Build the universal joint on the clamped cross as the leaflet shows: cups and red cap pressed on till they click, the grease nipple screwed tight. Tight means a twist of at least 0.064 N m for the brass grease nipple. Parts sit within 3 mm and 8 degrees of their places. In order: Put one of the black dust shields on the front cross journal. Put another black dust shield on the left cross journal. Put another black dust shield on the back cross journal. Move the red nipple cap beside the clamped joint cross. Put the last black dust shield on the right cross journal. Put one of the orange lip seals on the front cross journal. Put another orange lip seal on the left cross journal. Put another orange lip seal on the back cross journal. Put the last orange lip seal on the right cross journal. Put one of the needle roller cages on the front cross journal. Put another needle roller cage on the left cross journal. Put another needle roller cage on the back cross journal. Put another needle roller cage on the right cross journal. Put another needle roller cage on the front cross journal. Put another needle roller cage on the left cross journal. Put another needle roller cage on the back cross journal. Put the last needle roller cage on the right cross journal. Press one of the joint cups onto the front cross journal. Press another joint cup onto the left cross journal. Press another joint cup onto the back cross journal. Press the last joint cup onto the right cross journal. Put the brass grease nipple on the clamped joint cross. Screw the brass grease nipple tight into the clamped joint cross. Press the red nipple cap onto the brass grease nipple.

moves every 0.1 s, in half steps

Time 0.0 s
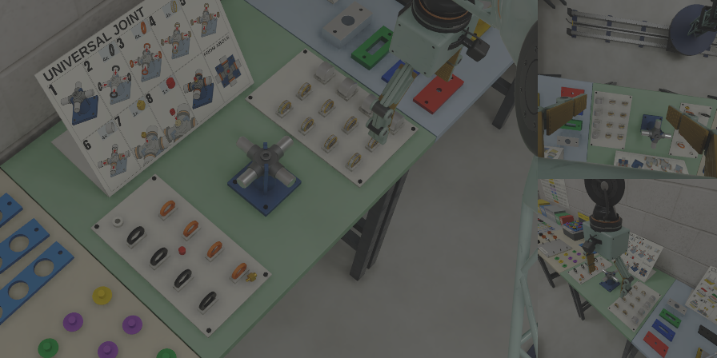C559 R572766447500600500432500427176e574622345

hold
B500495500
B500483500
B500468500
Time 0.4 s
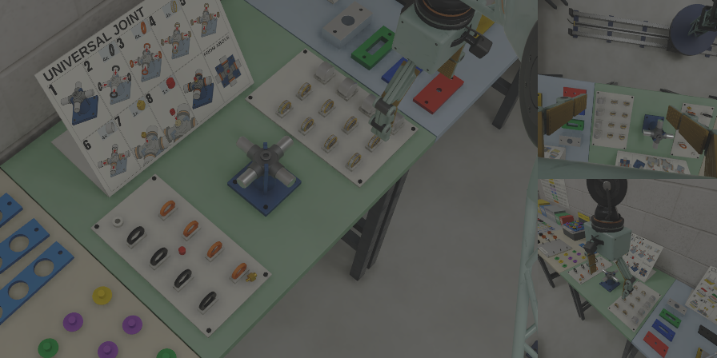C559 R574766450500600501432501426176e575622347

B500456500
B500454500
B500461500
B500475500
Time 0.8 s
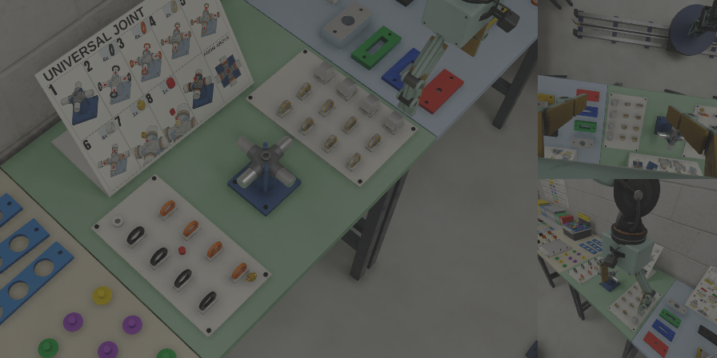C559 R587767463500600500432500427176e588622360

hold
hold
hold
hold
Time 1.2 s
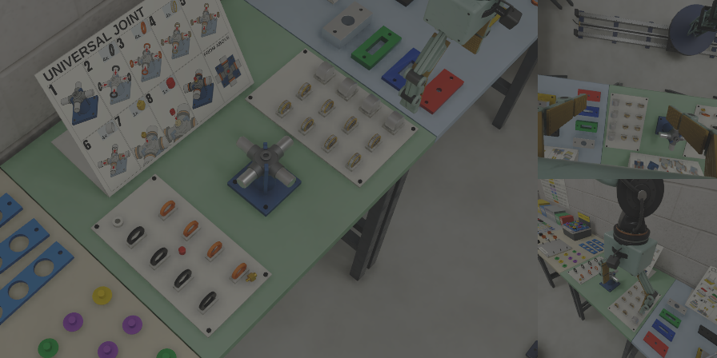C559 R587766463500600500432500426176e589622362

hold
hold
R483506486500500500460
R464514471500500500460
R438524450500500500460
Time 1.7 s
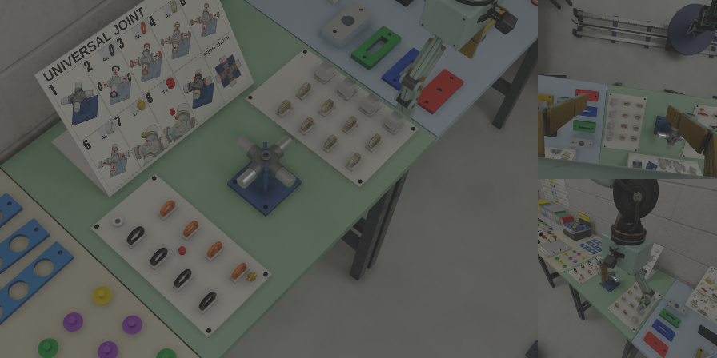C559 R584768461500600500432500427170e587621361

R421534434500500500460
R407540424500500500460
R402540421500500500460
R402542420498500501460
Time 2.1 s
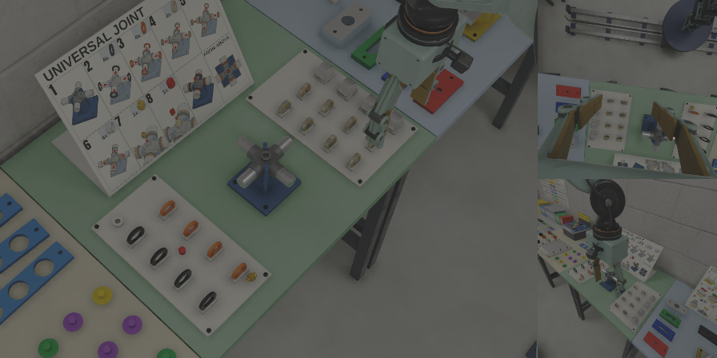C559 R565776446501600501432501427113e577616355

R404542419498500501460
R404542419499498503460
R404542419497498503469
R404544419497500503500
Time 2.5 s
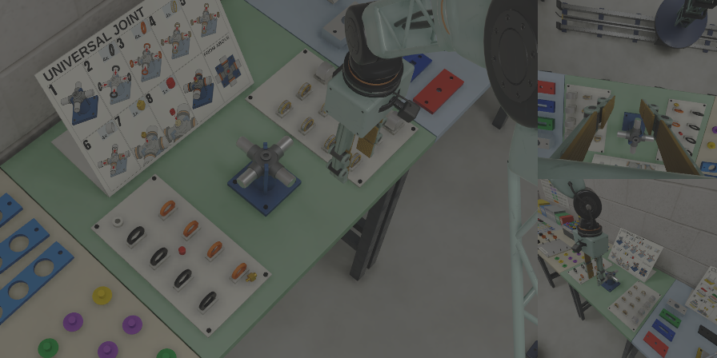C559 R545785429501600501432502426055e565614350

R402546421
R402544421
R402546421
R404546419
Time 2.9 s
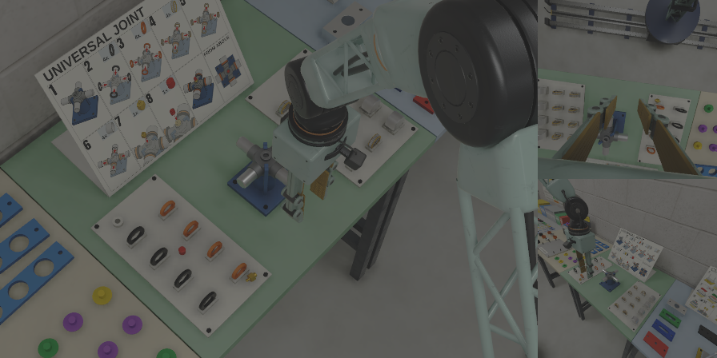C559 R527793415501600501432502427053e551615346

R404546419
R404548421
R405548423
R407550424
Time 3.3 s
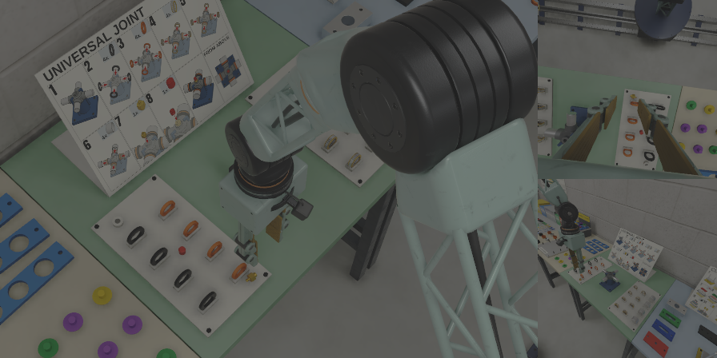C559 R505804396502600501432502427053e535619343

R411546429
R424542438
R439538452
R459532469
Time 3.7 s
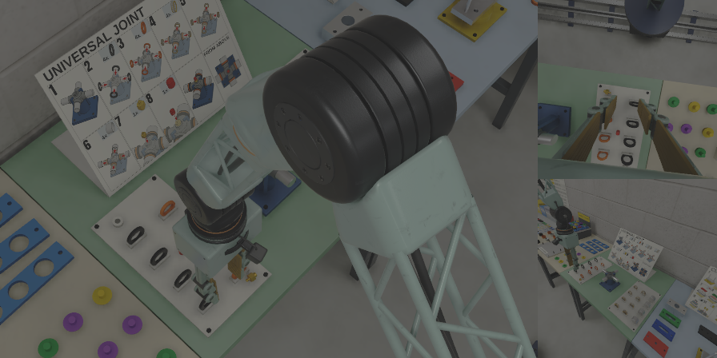C559 R489813383502600501432502427053e521624339

R473524481
R489514491
hold
hold
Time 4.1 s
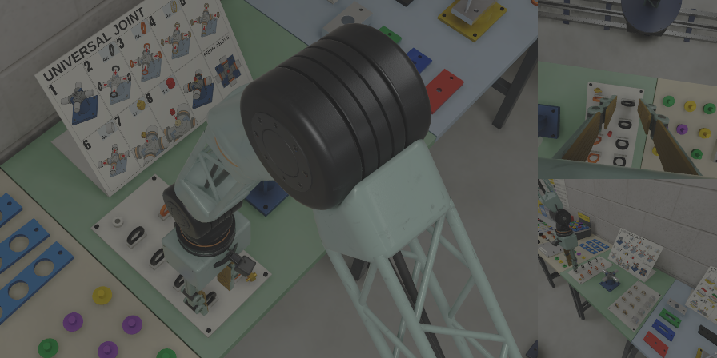C559 R486817380501600500432501427053e518626340

hold
R497510499
R495522497
R495536497
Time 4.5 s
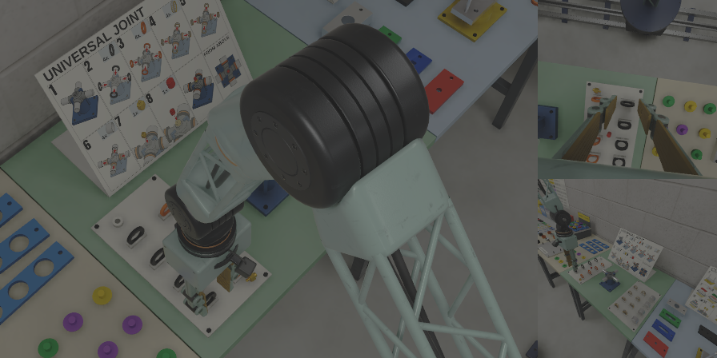C559 R485819380500600500432500427053e517627341

R499540498
R502540499
R500534500
R500524500
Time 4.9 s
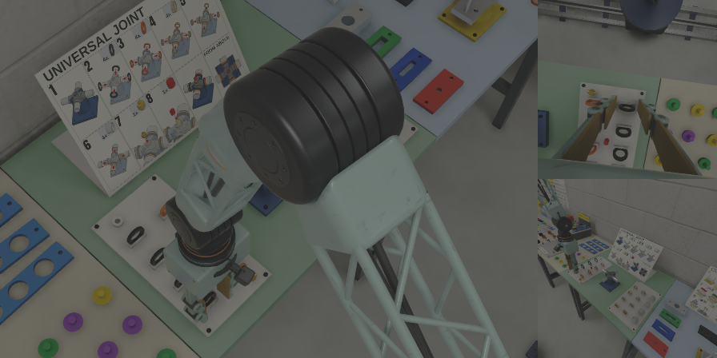C559 R485826380500600500432500427053e514633345

R500514500
hold
hold
hold
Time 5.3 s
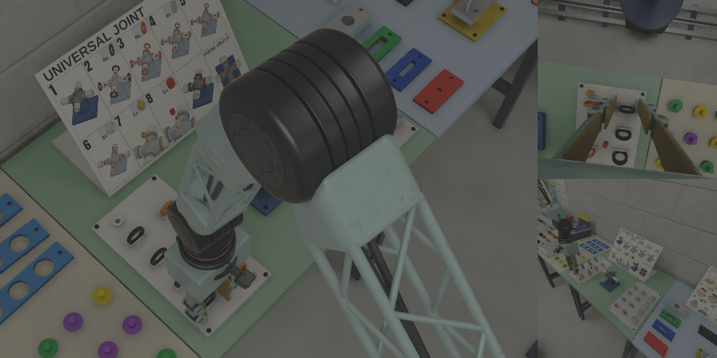C559 R485828380500600500432500427053e513634346

R500500500500500500478
hold
hold
hold
